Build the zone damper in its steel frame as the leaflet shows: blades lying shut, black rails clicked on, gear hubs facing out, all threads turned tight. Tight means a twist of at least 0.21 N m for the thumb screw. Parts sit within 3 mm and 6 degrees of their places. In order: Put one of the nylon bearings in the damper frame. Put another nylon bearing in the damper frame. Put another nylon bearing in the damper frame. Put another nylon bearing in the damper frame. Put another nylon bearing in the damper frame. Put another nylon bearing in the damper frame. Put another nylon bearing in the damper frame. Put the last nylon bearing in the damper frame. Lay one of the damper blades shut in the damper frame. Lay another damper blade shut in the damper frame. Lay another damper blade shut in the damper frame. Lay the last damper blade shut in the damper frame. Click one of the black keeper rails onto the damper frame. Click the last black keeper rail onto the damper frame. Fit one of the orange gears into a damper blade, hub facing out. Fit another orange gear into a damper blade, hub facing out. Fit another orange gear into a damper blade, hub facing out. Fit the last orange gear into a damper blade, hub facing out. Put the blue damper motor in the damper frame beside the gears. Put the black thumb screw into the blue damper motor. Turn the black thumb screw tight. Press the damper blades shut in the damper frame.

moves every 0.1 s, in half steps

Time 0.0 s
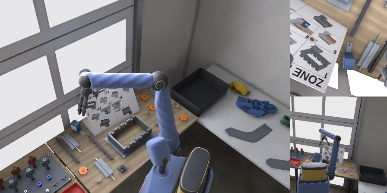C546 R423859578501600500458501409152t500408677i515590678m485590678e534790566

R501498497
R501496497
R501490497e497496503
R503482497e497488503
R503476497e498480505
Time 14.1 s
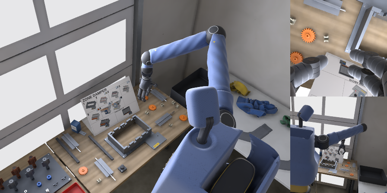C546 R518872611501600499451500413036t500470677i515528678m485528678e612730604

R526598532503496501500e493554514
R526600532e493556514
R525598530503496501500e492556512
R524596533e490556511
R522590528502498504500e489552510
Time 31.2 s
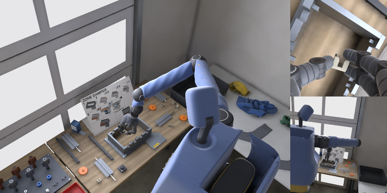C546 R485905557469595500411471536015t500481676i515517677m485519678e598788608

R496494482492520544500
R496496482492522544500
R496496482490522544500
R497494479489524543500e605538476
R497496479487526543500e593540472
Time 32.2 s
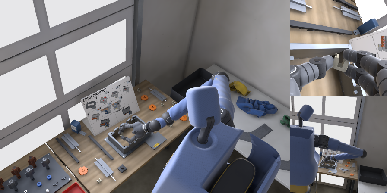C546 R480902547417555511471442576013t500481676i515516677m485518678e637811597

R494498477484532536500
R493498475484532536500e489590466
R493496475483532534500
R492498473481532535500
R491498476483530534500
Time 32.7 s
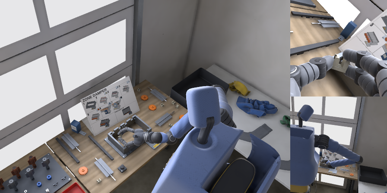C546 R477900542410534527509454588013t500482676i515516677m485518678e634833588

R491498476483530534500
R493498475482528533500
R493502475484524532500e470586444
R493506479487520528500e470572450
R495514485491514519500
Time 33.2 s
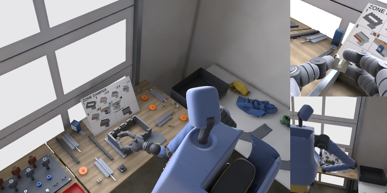C546 R475900538410516541536474590013t500482676i515516677m485518678e627855575

R498522492496510511500
R500520496
R500516496
R500510496501500502500
hold
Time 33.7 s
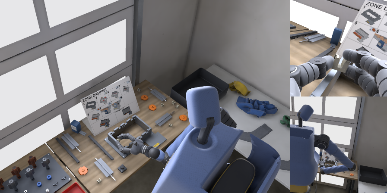C546 R475905537411513543540476589013t500482675i515516677m485518678e626861571

hold
hold
R496500495507502501500
R492502493512504503500e499526478
R491504491515504504500e504532470
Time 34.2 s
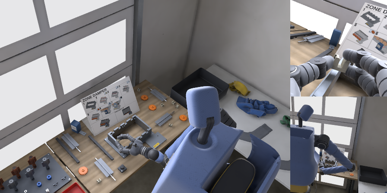C546 R474905537411509545541472587013t500482675i515516677m485518678e625864568

R494506492512504503500e508528470
R497508495e513520476
R501510497e516514482
R501510497e517510485
R501508497e516508488
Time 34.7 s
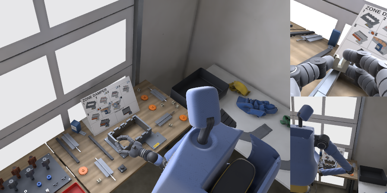C546 R473908537412506547543469585013t500482675i515516677m485518678e628869562

Re512504492
hold
hold
hold
hold
Rt500505499m500492498
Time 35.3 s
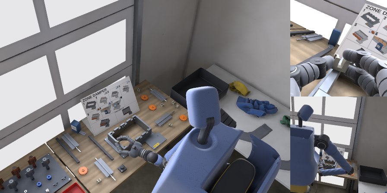C546 R473908537412506547543469585013t500482675i515516677m485518678e629870560

Rt500502500i500499500m500497499
Rt500499500i500501500m500501500
Rt500498500i500502500m500502500
Rt500497500i500504500m500503500
R499498498t500496499i500505500m500504499
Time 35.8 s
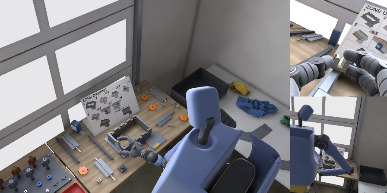C546 R473908537412506547543469585018t500479676i515518677m485521678e629870560

Rt500492500i500511501m500509500
Ri500512501m500507500
Rt500495501i500508501
Ri500502500
Ri500499500
Rt500499500
hold
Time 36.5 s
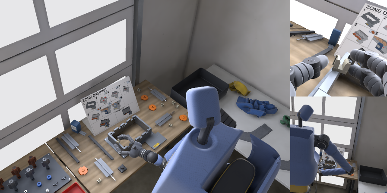C546 R473908537412506547543469585036t500470676i515529678m485529678e629870561

hold
R501496497
hold
R503492497
R505488496
R513470494504498498500
R519452493506496495500
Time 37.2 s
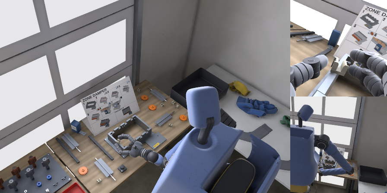C546 R474907536412506547543469585036t500470676i515529678m485529678e630869561

R517448494516492488500
R512454497525488482500
R504460498533484476500e516446548
R500464500538482473500e512438554
R498468501540478473500
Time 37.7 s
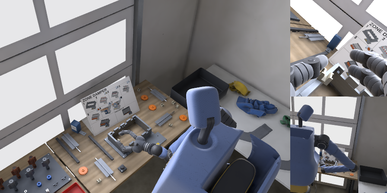C546 R477896536409511540528447580036t500470676i515529678m485529678e635858571

R498472501541476474500
R499480503542476476500
R500486500542476476500
R500492500543476478500e514436540
R498494501544474480500e511434539
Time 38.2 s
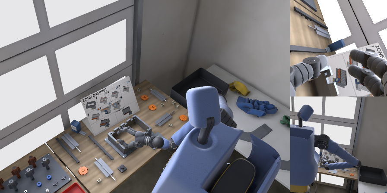C546 R477891536405519526497415552036t500470676i515529678m485529678e638844581

R499496503544472480500
R498498501544472480500
R500498500544472482500
R498496501545470483500
R499494503548470484500e509440529
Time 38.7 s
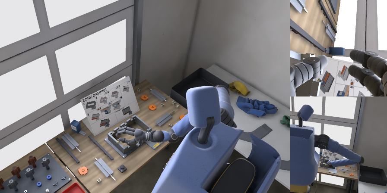C546 R476891537404527513475404511036t500470676i515529678m485529678e641830588

R499496503548470484500
R498498501548468484500
R498496501548468484500
R498496501548468484500
R496494502548468484500
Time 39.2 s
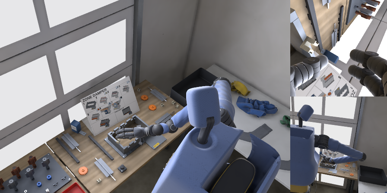C546 R476891537407536501467414461036t500470676i515528678m485529678e641819593

R496494502548466484500e495446522
R498496501547466483500
R496496500547464483500
R496498500546464481500
R496496500546462481500
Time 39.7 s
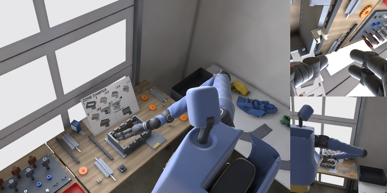C546 R476892538414550492476445420036t500470676i515528678m485529678e638808598

R495496498546462481500
R495496498544462480500
R495498498543460478500e453458522
R495498498541460474500
R495496498538460473500
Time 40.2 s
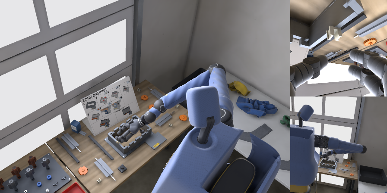C546 R475892538427568487503484401036t500470676i515528678m485529678e628799603

R494496496537460474500
R494498496536458472500
R494498496533458471500e397454517
R491498495530458471500
R490496493530458469500
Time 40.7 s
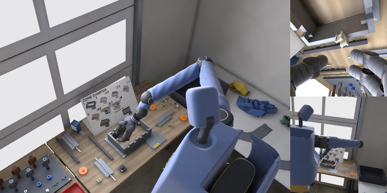C546 R475893539449585488538510408036t500470676i515528678m485529678e606789607

R492498493525462469500
R494496496517476479500
hold
hold
hold
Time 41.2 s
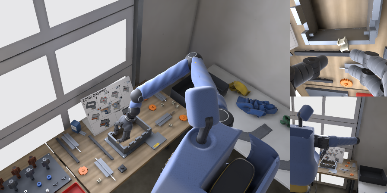C546 R474893539463593491556515419036t500470676i515528678m485529678e590783608

hold
hold
R497500495
R497500495
hold
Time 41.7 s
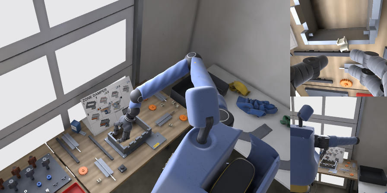C546 R474894539464593491556515419036t500470676i515528678m485529678e589783608

hold
hold
R497498495509482487500
R495500494517464475500e406462493
R489500494518458467500
R489500496517458466500
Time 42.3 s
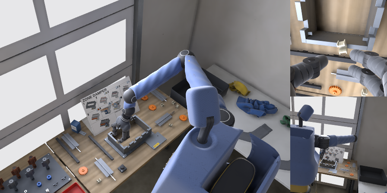C546 R474894539478597494573512432036t500470676i515528678m485529678e574778606

R494502496515460466500
R498506496513464470500
R499512498508474479500
R501518497505486487500
R501512497502494495500
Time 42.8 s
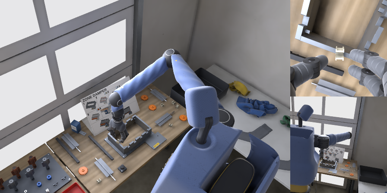C546 R473897539500600499589500455036t500470676i515528678m485529678e553773601

hold
hold
hold
hold
hold
R502498499
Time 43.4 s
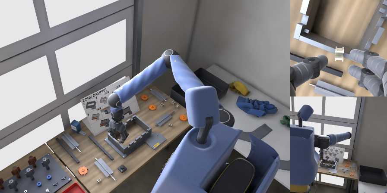C546 R473898539501600500590499456036t500470676i515528678m485529678e552774600

hold
hold
hold
R503510497t500505500i500496500m500495500
R503524497502500499500
R503532497t500505500i500496500m500495500e494520496
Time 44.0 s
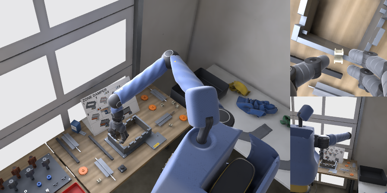C546 R474901539501600500590499456030t500474676i515526678m485525678e552776600

R501530497t500505500i500496500m500495500e494516496
R501518497t500505500i500496500m500495500
Rt500505500i500496500m500495500
Rt500505500i500496500m500495500
Rt500505500i500496500m500495500
